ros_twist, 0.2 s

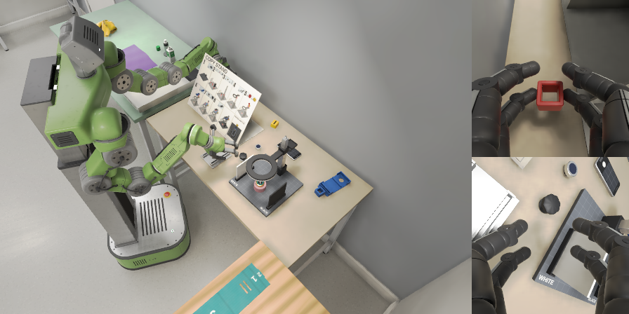R 498 -123 102, 61 10 -79, 75 -37 54, 49, tips 18 -32 146, 18 33 147, -18 33 147, -18 -33 146. L 630 378 64, 30 -77 -56, -93 -36 0, 23, tips 18 20 146, 18 -20 146, -18 -22 148, -18 22 148. Base. Camera 301 -986 1203, 16 60 -79, 97 -26 0

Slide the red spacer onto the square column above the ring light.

right_twist: {linear: {x: 0.000, y: 0.000, z: 0.000}, angular: {x: 0.00, y: 0.00, z: 0.00}}
right_gripper: {position: 0.049}
right_thumb: {thumb_x: 0.000, thumb_y: 0.000, thumb_z: 0.000}
right_index: {index_x: 0.000, index_y: 0.000, index_z: 0.000}
right_middle: {middle_x: 0.000, middle_y: 0.000, middle_z: 0.000}
right_ring: {ring_x: 0.000, ring_y: 0.000, ring_z: 0.000}
left_twist: {linear: {x: 0.007, y: 0.014, z: 0.232}, angular: {x: -0.05, y: -0.03, z: 0.03}}
left_gripper: {position: 0.023}
left_thumb: {thumb_x: 0.000, thumb_y: 0.000, thumb_z: 0.000}
left_index: {index_x: 0.000, index_y: 0.000, index_z: 0.000}
left_middle: {middle_x: 0.000, middle_y: 0.006, middle_z: -0.003}
left_ring: {ring_x: 0.000, ring_y: -0.005, ring_z: -0.004}
cmd_vel: {linear: {x: 0.000, y: 0.000}, angular: {z: 0.00}}
